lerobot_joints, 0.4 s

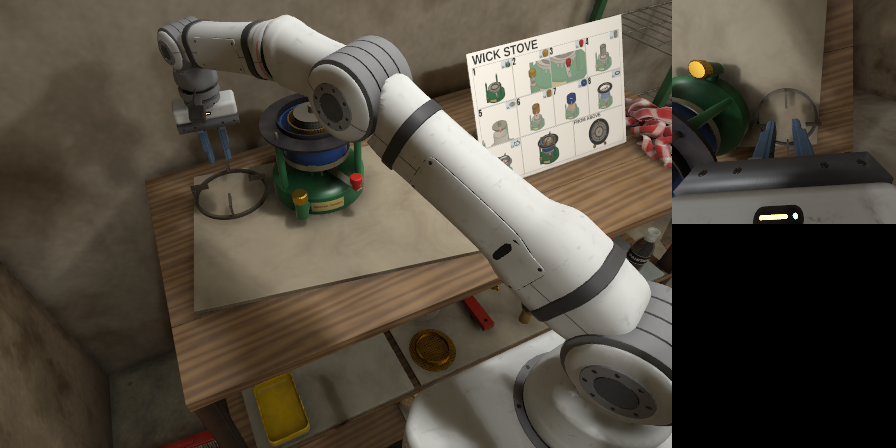R joints -25 60 43 0 77 33, 727 309 171, 1 0 -100, 14 99 0, 22. Torso joints 478. Base. Camera -30 349 697, 65 -24 -72, -39 -92 -5
{"j1.pos": -24.9, "j2.pos": 59.8, "j3.pos": 42.6, "j4.pos": -0.3, "j5.pos": 77.3, "j6.pos": 32.9, "grip.pos": 20, "t1.pos": 477.9, "forward.pos": 0.0, "left.pos": 0.0, "turn_left.pos": 0.0}

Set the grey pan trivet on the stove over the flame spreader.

{"j1.pos": -25.1, "j2.pos": 63.3, "j3.pos": 46.8, "j4.pos": 0.0, "j5.pos": 69.4, "j6.pos": 35.0, "grip.pos": 20, "t1.pos": 478.0, "forward.pos": -0.2, "left.pos": 0.0, "turn_left.pos": 0.0}
